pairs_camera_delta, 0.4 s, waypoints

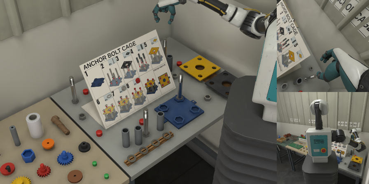R 119 -336 1826, -6 73 68, -96 -24 17, 40, tips 15 19 125, 24 74 126, 6 75 126, -10 40 66, -21 39 60. Base. Camera 1237, -2 -75 -66

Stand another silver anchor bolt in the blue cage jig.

position x=+16 y=+76 z=+123 rotation rx=+0.2 ry=+7.8 rz=+6.6 grip=-1 thumb thumb_x=+0 thumb_y=-1 thumb_z=+0 index index_x=+0 index_y=+0 index_z=+0 middle middle_x=+0 middle_y=+1 middle_z=+0 ring ring_x=+0 ring_y=+0 ring_z=+0 little little_x=+0 little_y=+0 little_z=+0 | base forward=+0 left=+0 turn_left=+0.0
